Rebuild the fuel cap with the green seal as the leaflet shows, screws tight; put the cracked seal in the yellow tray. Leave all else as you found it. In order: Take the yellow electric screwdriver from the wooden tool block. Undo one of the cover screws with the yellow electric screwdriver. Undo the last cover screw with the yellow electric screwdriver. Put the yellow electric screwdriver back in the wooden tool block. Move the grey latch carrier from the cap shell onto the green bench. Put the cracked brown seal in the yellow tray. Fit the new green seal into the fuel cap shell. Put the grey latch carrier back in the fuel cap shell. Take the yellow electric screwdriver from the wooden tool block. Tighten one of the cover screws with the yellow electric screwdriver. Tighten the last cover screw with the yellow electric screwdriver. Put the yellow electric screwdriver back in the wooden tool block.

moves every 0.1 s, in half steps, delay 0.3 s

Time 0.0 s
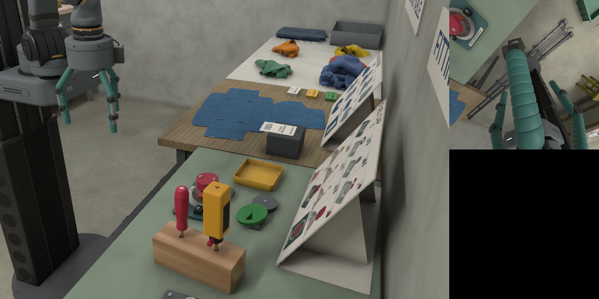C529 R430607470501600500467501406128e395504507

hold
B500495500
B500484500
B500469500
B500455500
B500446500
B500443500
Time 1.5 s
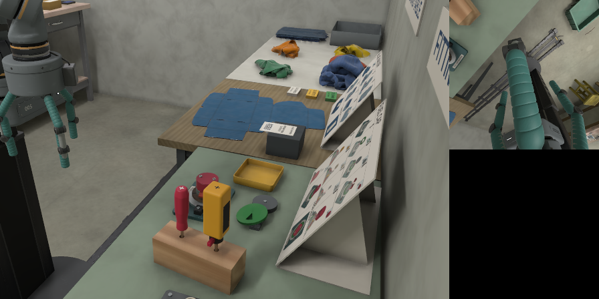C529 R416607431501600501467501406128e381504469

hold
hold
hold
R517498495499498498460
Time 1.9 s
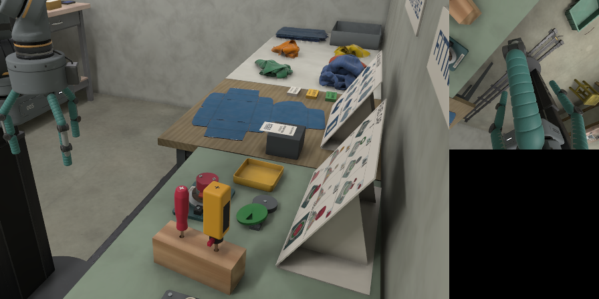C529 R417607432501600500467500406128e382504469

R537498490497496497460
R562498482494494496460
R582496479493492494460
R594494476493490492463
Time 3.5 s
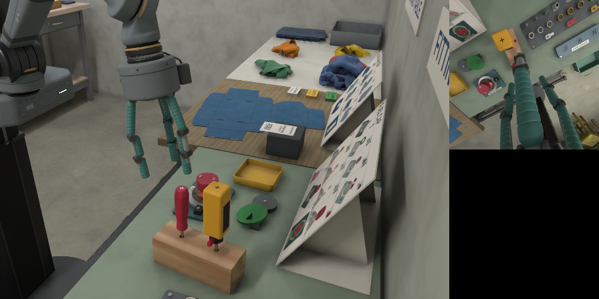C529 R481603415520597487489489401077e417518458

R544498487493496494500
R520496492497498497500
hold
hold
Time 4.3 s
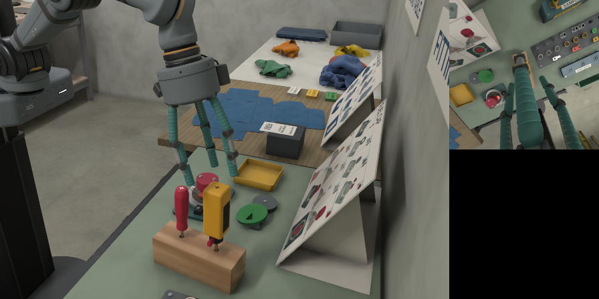C529 R499602410526595483495484401077e430530455

R506544500
R506540498
R504532499
R502518499
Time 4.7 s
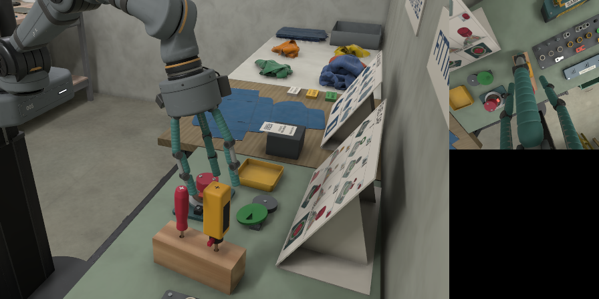C529 R500608411527595482495483402077e430531455

hold
R500500500
R500500500500498500460
R500500500500498500460
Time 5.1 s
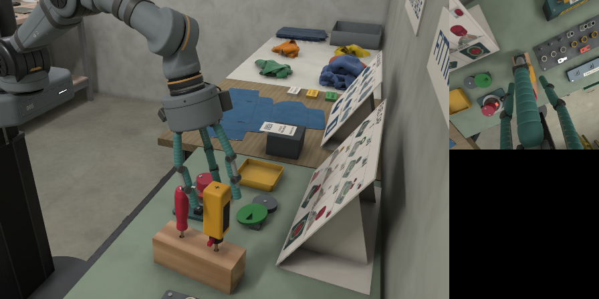C529 R501614410527594482495483402078e431533454

R500500500500500500460
R500500500500500500460
R500500500500500500460
R500500500500500500460
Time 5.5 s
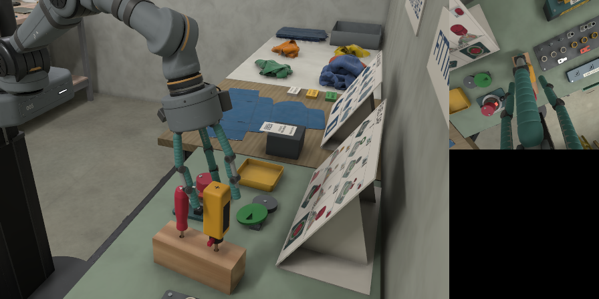C529 R501614410528594482495483402071e431533454

R500500500500500500460
R500500500500500500490
R500500500500500500490
R500500500500500500490
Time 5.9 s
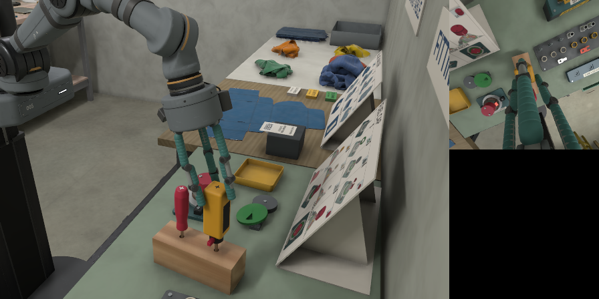C529 R501614410528594482495483402050e431533454

hold
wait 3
R500482500
R499462498
R499438498
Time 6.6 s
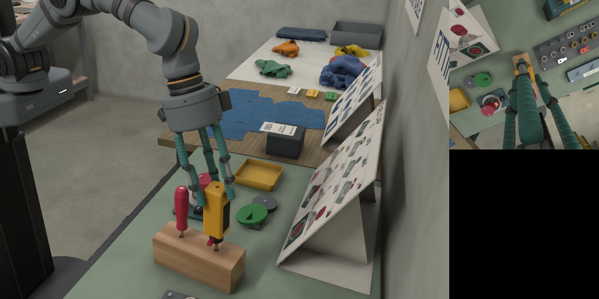C529 R501614410528594482495483402050e431533454

R497422499
R497416499
R500424504
R503446531498494501500
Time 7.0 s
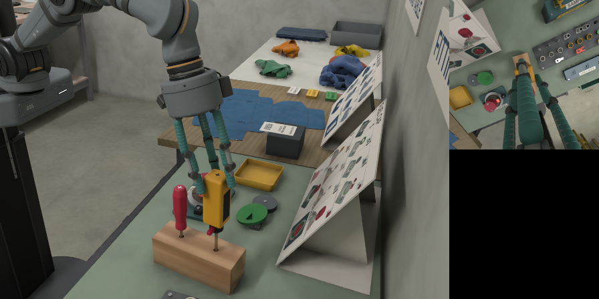C529 R500605410527595483495483402050e431531454

R506472564496488501500
R508496591495482504500
R506510603495480504500
R501518603497480503500
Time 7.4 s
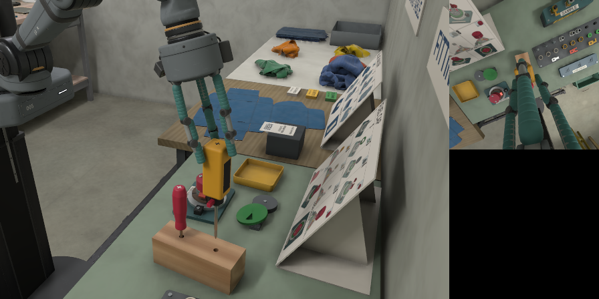C529 R500591414528595483499483402050e430529456

R490520601498480505500
R473520596496478506500
R456520590496474506500
R436520579497472508500
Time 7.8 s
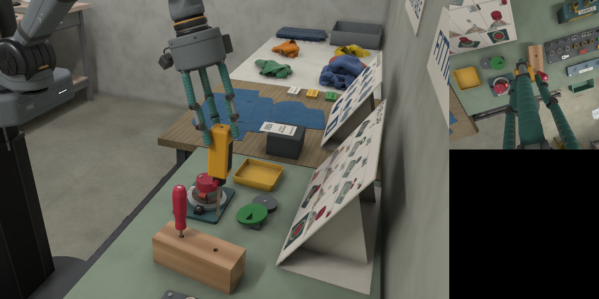C529 R501594436528594483513479403050e427520469

R421520567497474508500
R417520563497476508500
R415522561497476508500e437476516
R415522561495474509500
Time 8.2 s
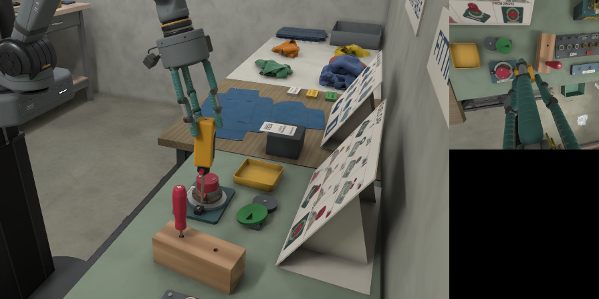C529 R491599454528595484532475409050e418512479

R415522561495474509500
R416522561497476508500
R417522563497476508500
R420526559495474509500
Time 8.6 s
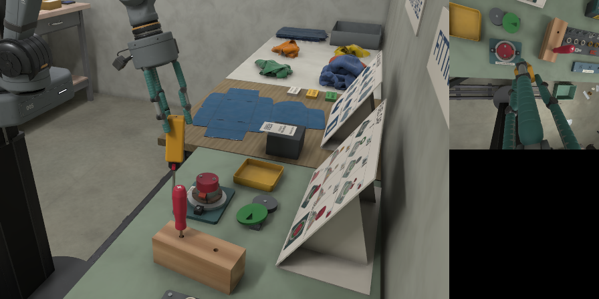C529 R472604467527595485550473418050e403506484

R426536557495472509500e468498506
R444556548495474510500e508504499
R461578537494478511500e552510506
R483594524494482511500e587522513
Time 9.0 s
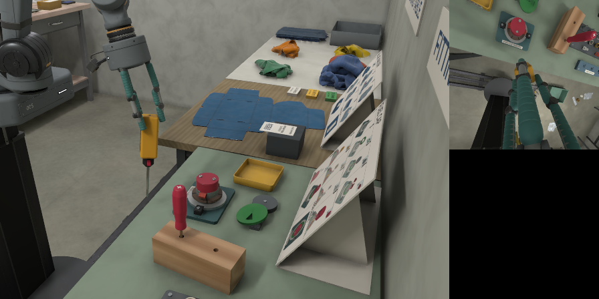C529 R455610480526595486565472430050e390503488

R497600519495482510500e596542516
R501594514497484508500e577556515
R502580510498486505500
R503554503499490503500
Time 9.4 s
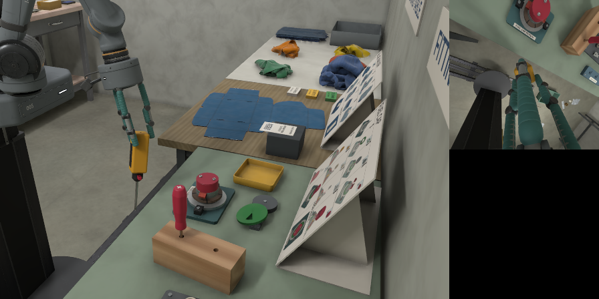C529 R448628487522596484578473443050e399505489

R509532494499494503500
R515512488
R519498482
R519492482
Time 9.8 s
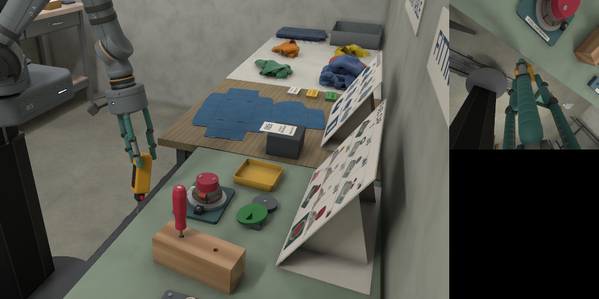C529 R449643489520597484584475452050e412517492

R515494483
R511496489
R504496494
hold
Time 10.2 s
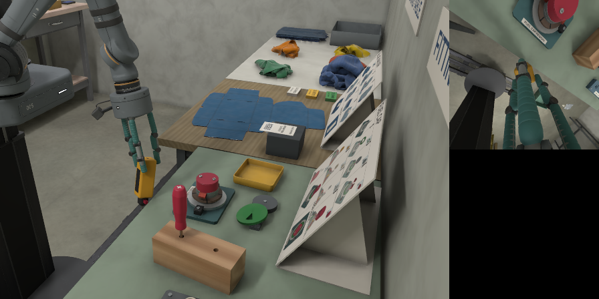C529 R453644485519597485584476452050e416518490

R504496499
R502494499
R490490508
R478480515499502496500
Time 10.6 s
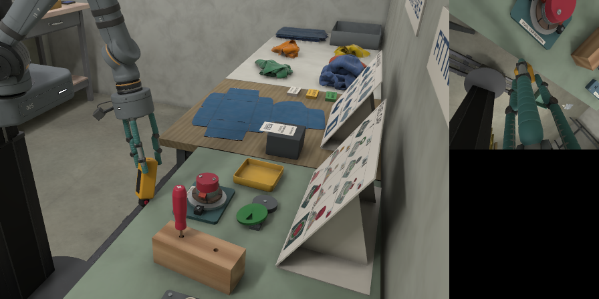C529 R453644485518597485584477452050e417518490

R475458512500510496500
R480436504503520492500e443458492
R492422497505528490500e426456482
R497412493505532490500e414468472
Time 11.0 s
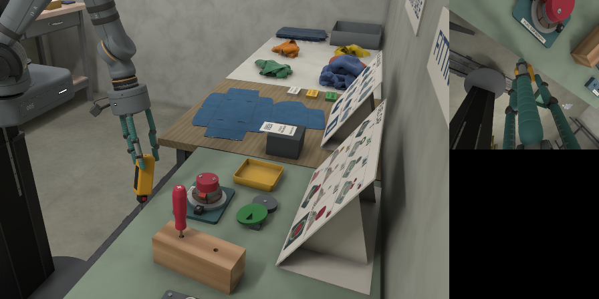C529 R450641487520597484583474451050e413516491

R499408492506532489500
R503408492508534488500
R523414489508534488500
R542422488507534491500
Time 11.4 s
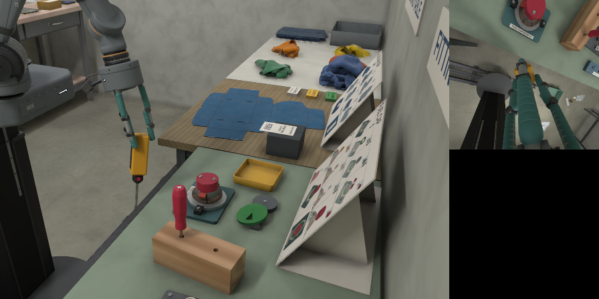C529 R448623486523596483569471434050e398508487

R561432485507536491500
R574438482507536491500
R581442481507534491500
R583444481507534491500
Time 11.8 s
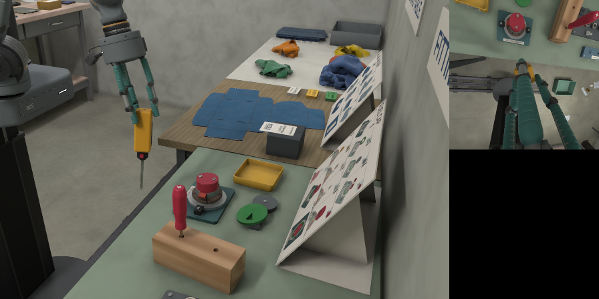C529 R454606484526595483548472417050e387504483

R577454483505534491500
R575466483505532491500
R578480485505530491500
R579490482505528491500
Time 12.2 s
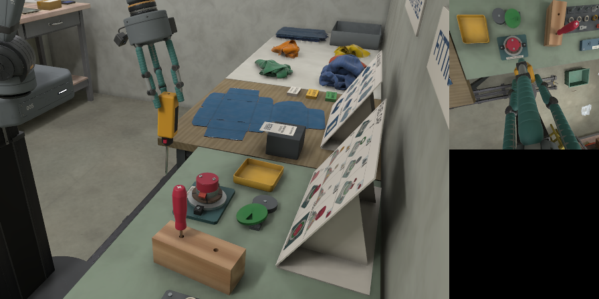C529 R471593480525595483523477406050e395505484

R563496486503522492500
R539498491502516493500
R516498496
hold
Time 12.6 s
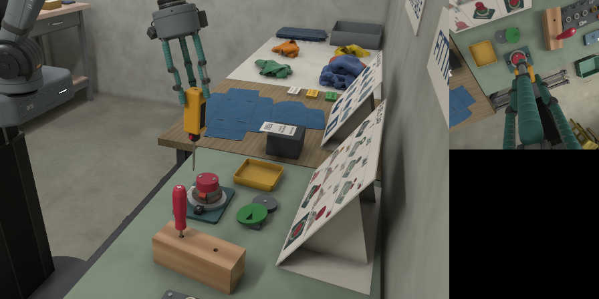C529 R487590477525595482501481402050e409509485

hold
R492508507503500501500
R486518514
R488522509502500499500
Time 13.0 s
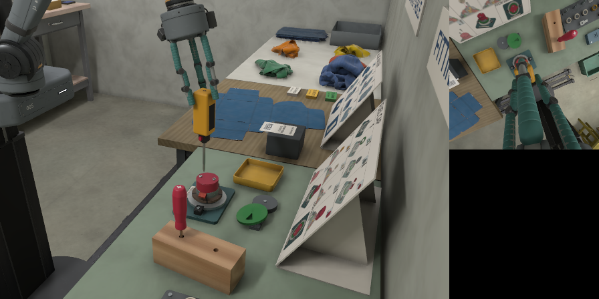C529 R491590476526595481495481402050e414511486

R493520505
R496520501
R500518500
R501518502
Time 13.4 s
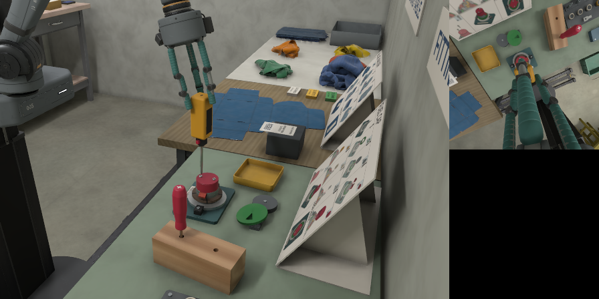C529 R489594477526595482495483402050e413511486

hold
hold
R502516499
hold
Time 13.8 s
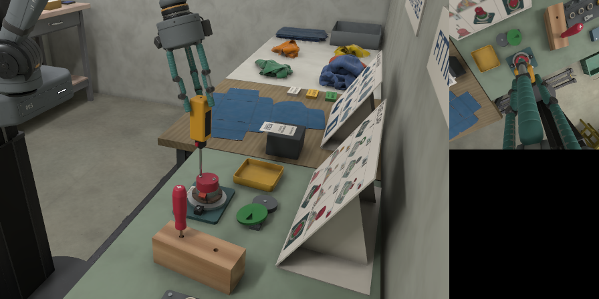C529 R489595478527595481495482402050e413511486

hold
hold
hold
hold
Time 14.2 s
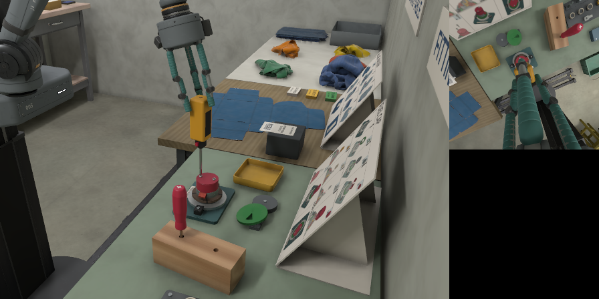C529 R489595478527595481495482402050e413511486

hold
hold
hold
hold
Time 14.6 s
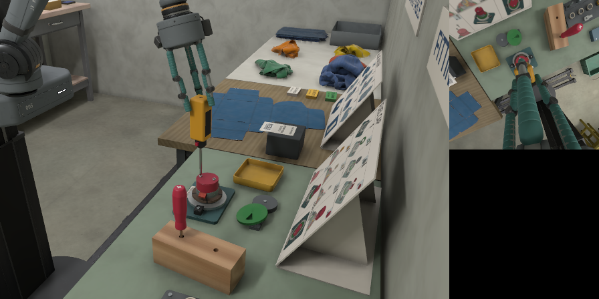C529 R489595478527595481495482402050e413511486

hold
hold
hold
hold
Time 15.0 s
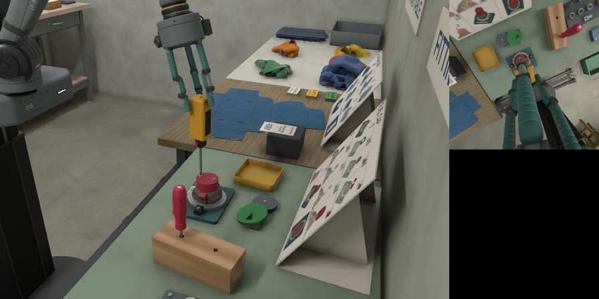C529 R489595478527595481495482402050e413511486

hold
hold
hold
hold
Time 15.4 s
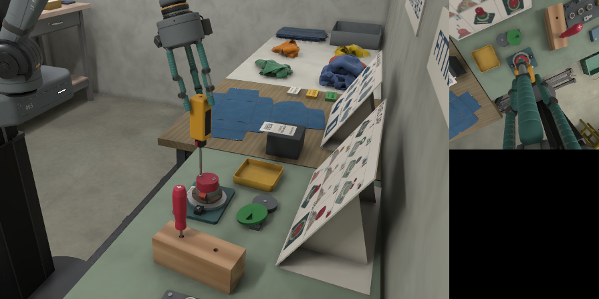C529 R488595478527595481495482402050e413511486

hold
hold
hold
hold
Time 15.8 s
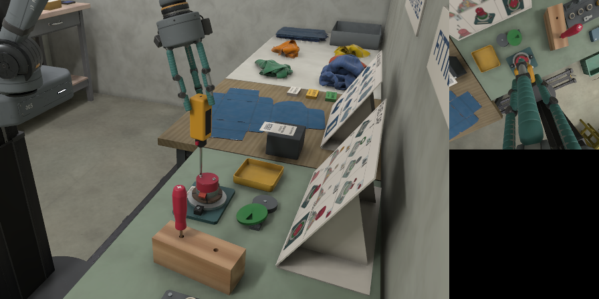C529 R489595478527594481495482402050e413511486

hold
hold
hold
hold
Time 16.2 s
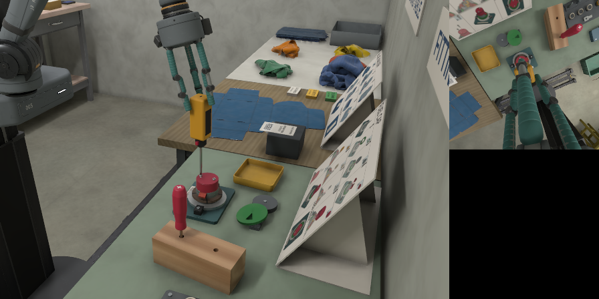C529 R489595478527594481495482402050e413511486

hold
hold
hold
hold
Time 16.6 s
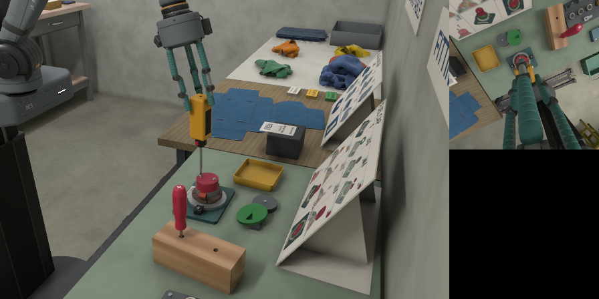C529 R489595478527594481495482402050e413511486

R500504500
R504488499
R522474491
R542468486
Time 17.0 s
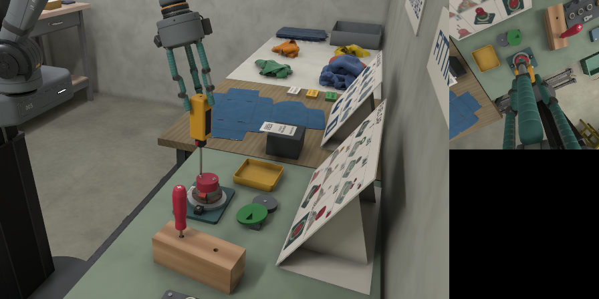C529 R489595478527594481495482402050e413511486

R545480484
R539494485
R522498489
hold
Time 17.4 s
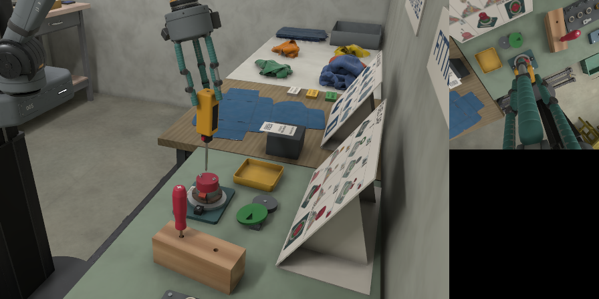C529 R494590476526595483495483401050e416512486

hold
R498498501500500500500
hold
R501502502
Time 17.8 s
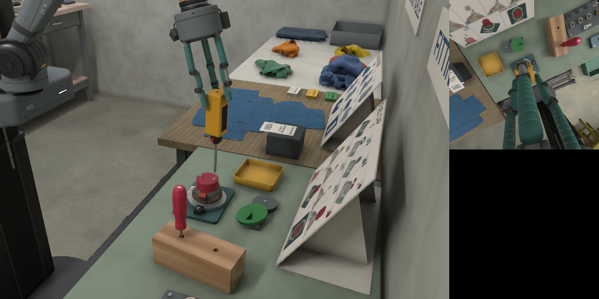C529 R498590474526595482495483402050e421514486

R497510503
R495520504
R496524501
R498522501
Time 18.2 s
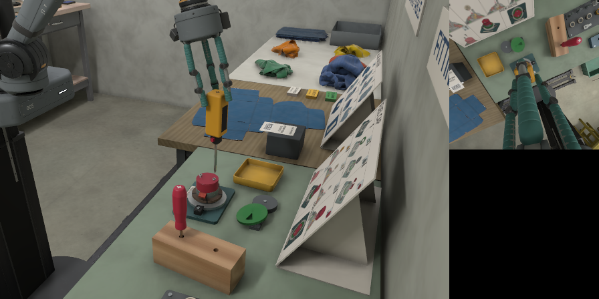C529 R498591474526595482495483402050e421514486

R498518501
R499516503502500499500
R498518501
hold
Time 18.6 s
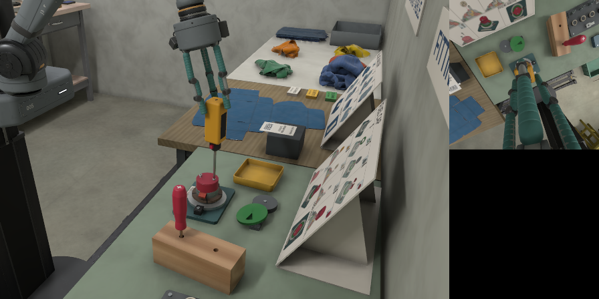C529 R498595474526595482495483402050e421514486

hold
R503518501
hold
hold
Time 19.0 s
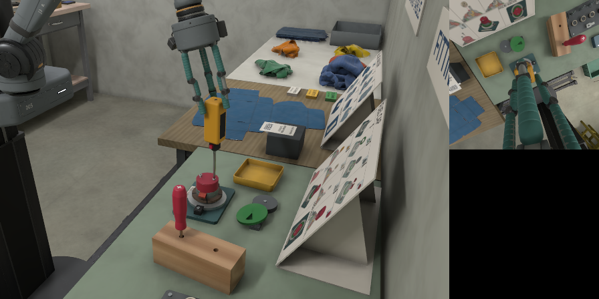C529 R497595474527595482495483402050e420514486

hold
hold
hold
hold
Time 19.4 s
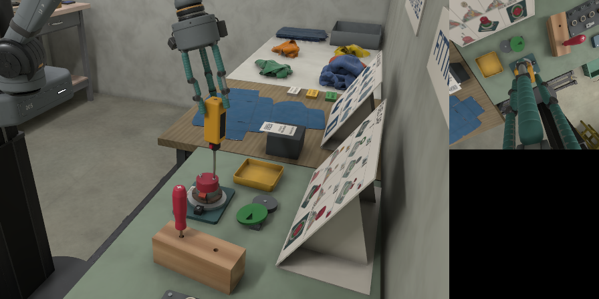C529 R497595475527595482495482402050e420514486

hold
hold
hold
hold
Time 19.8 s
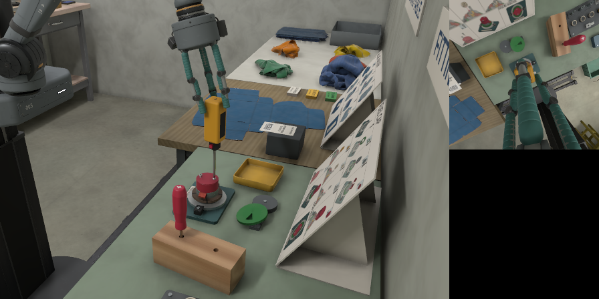C529 R497595475527594482495482402050e420514486

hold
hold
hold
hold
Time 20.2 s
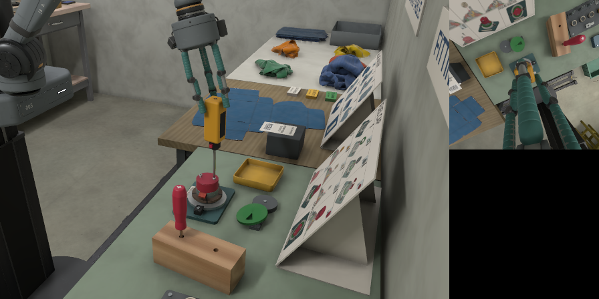C529 R497595475527594482495482402050e420514486

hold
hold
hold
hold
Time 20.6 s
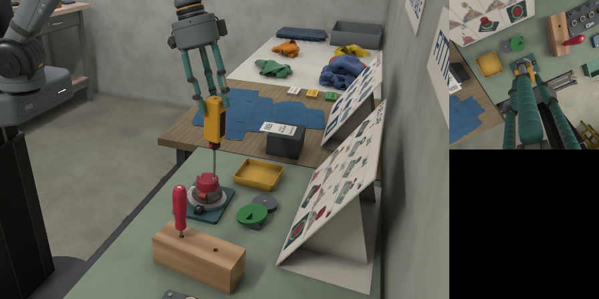C529 R497594475527594482495482402050e420514486

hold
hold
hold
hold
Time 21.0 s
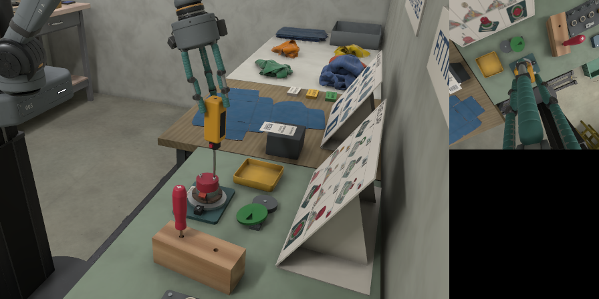C529 R497594475527594482495482402050e420514486

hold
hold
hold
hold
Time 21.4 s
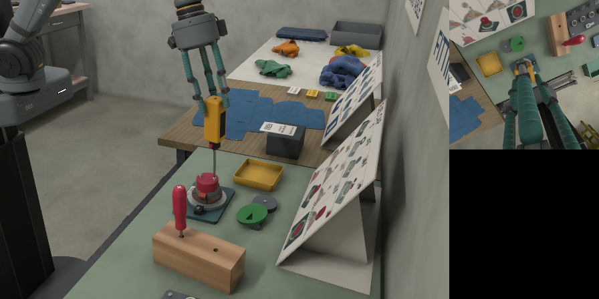C529 R497594475527594482495482402050e420514486

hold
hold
R503506501
R500488496
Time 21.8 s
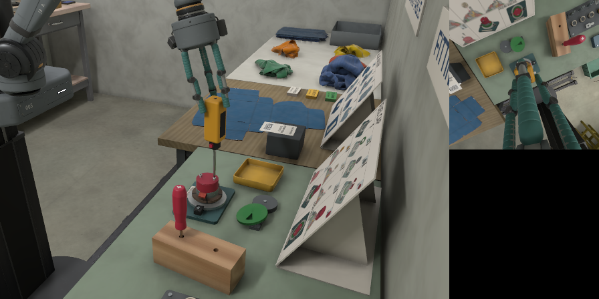C529 R497594475527594482495482402050e420514486

R501466474
R499450449
R500454423
R504470406500498500500
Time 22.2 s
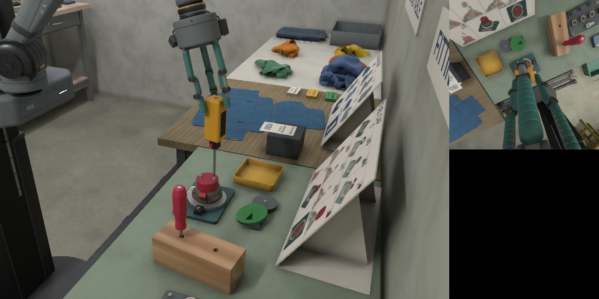C529 R498593474526595483495483401050e420514486

R507490396
R507502396
R505512397497500499500
R506518399
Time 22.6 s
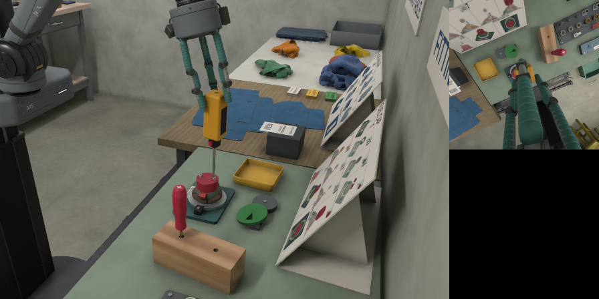C529 R498585457526595484497485401050e421515479

R506522399
R506522399499498498500
R504520406
R502516413
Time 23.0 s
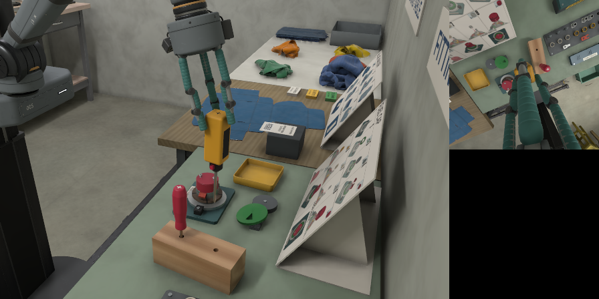C529 R500588434526595484497484401050e425521468

R505512436
R503508458498500501500
R503502481
R500498494
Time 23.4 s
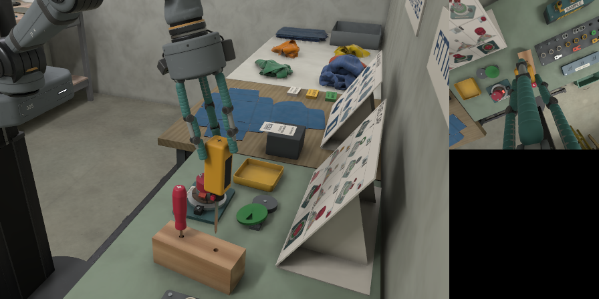C529 R501593414527595484498484401050e430531456

hold
hold
hold
hold
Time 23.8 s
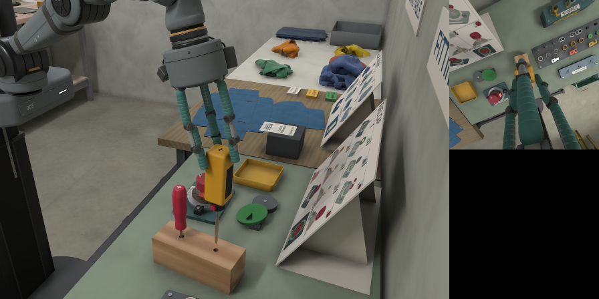C529 R501594410526595484498484401050e433536452

R501498502
hold
R501496502
hold
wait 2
